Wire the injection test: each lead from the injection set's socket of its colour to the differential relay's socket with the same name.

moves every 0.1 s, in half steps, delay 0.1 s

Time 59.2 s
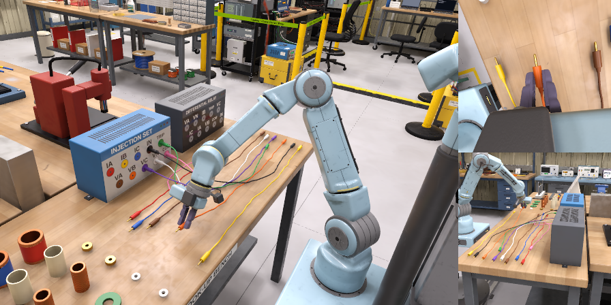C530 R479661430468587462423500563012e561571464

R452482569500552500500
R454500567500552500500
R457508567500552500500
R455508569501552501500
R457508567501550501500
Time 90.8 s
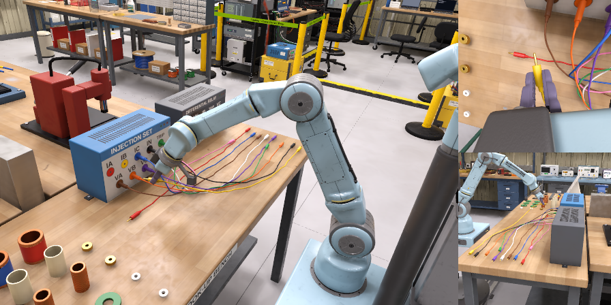C530 R449651466451586511524501597012e543573441

R438506560500542500500
R441514546501532501500
R457514531501516501500
R473506518500506500500
R484502510
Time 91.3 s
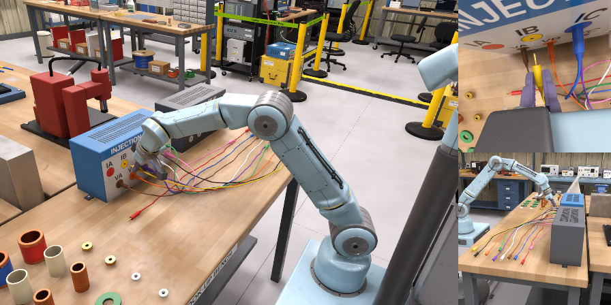C530 R435653479456586525551501586012e529583439

R490500504
hold
hold
hold
R499500501
R496500501
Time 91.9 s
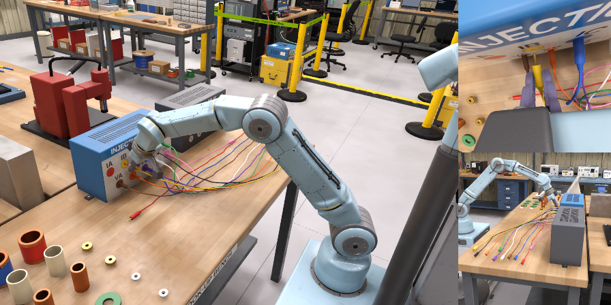C530 R433653479456586525551501586012e528584440

R493502501
R491500503
R491500506
R490500507499500499500
R489500505
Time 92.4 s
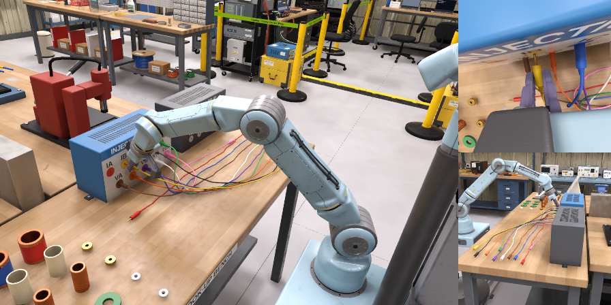C530 R431653480456587525551501586012e526586441

R489500505
R487500507
R486500508
R487500507
R486500508
